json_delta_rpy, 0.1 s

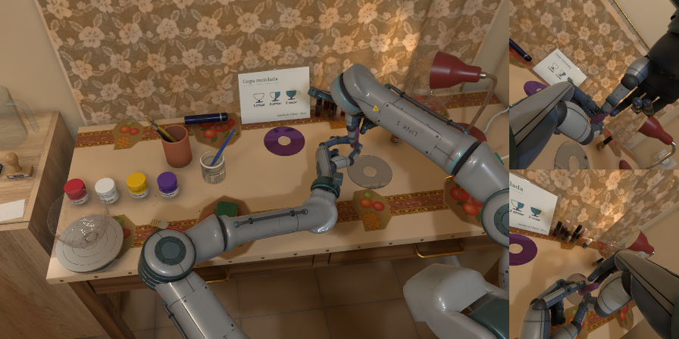R 620 -25 946, -6 -1 -100, 82 -58 -4, 24, tips 15 28 122, 24 67 123, 6 67 123, -8 31 78, -18 32 70. L 620 -23 910, 53 -85 -2, -85 -53 -5, 13, tips 16 -34 122, 24 -61 122, 7 -62 123, -8 -29 65, -16 -32 56. Camera -84 227 1654, 65 -1 -76, -4 -100 -2

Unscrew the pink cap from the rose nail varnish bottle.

{"right": {"grip": 0.19, "thumb": {"thumb_x": -0.1, "thumb_y": 5.2, "thumb_z": 0.0}, "index": {"index_x": -0.1, "index_y": -4.8, "index_z": -0.3}, "middle": {"middle_x": 0.0, "middle_y": -5.6, "middle_z": -0.1}}, "left": {"grip": 0.00}}
